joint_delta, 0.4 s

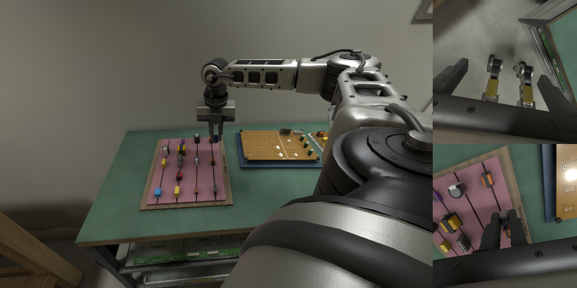R joints 85 78 -92 95 -92 84 -112, 412 -442 899, 0 0 -100, -78 -63 0, 14. L joints 105 37 -91 111 -76 93 -106, 388 113 1022, 0 0 -100, 0 -100 0, 110. Torso joints 392. Base. Head -50 40. Camera 95 -65 1275, 49 -59 -64, -77 -64 0

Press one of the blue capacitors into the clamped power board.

R494638521519511513703486 B500500500
